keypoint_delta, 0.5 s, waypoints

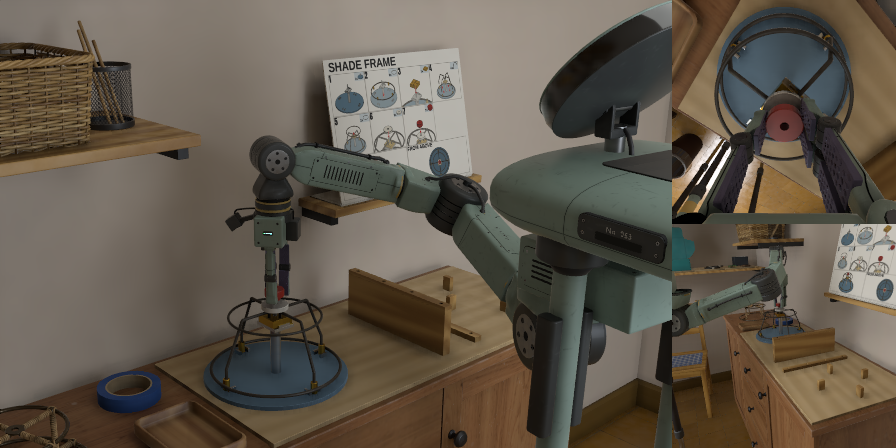R -109 579 1478, 0 100 0, 16 0 99, 33. Camera 761, 0 29 96, 100 -1 0

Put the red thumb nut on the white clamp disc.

R500503500502501533496501467
